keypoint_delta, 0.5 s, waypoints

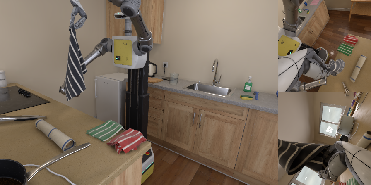R -380 266 1013, 77 -42 -49, -54 0 -84, 35, tips 14 25 134, 25 76 135, 6 77 135, -11 77 132. L -382 -83 1012, -45 87 -22, -77 -50 -40, 0, tips 18 -45 135, 27 -55 136, 7 -55 136, -11 -52 132. Base. Camera 1400, 1 28 96, 100 -4 0

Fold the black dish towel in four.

R507471503495499485482499484t500500500i500500500m500500500r500500500 L500500500501500500501500500t502482494i496511495m500506497 B500500500
